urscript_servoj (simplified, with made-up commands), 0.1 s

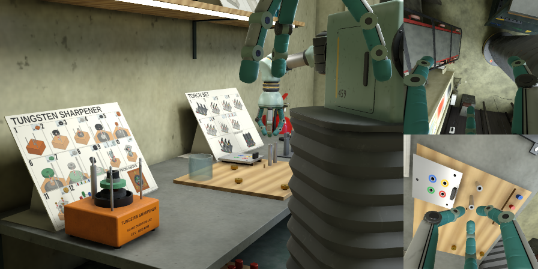R joints 84 123 -98 76 -111 92 -26, 28 -764 135, 0 0 -100, -65 76 0, 26, tips 0 -21 147, 18 10 147, -18 10 147. L joints -11 125 28 117 -86 105 -85, 345 357 387, 0 0 -100, 0 -100 0, 142, tips 0 82 147, 71 -41 147, -71 -41 147. Torso joints 448. Base. Camera 537 852 397, -16 -97 -16, -99 16 0
right: servoj([1.4603, 2.1469, -1.7151, 1.3236, -1.9343, 1.6132, -0.4569])
right: rq_move(208)
right: set_thumb([0.000, -0.021, 0.147])
right: set_index([0.018, 0.010, 0.147])
right: set_middle([-0.018, 0.010, 0.147])
left: servoj([-0.1969, 2.1737, 0.4943, 2.0358, -1.5096, 1.8260, -1.4874])
left: rq_move(0)
left: set_thumb([0.000, 0.082, 0.147])
left: set_index([0.071, -0.041, 0.147])
left: set_middle([-0.071, -0.041, 0.147])
set_torso([0.448])
set_base([0.000, 0.000, 0.0000])

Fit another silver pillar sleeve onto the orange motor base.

right: servoj([1.4799, 2.1475, -1.7439, 1.3271, -1.9342, 1.5940, -0.4460])
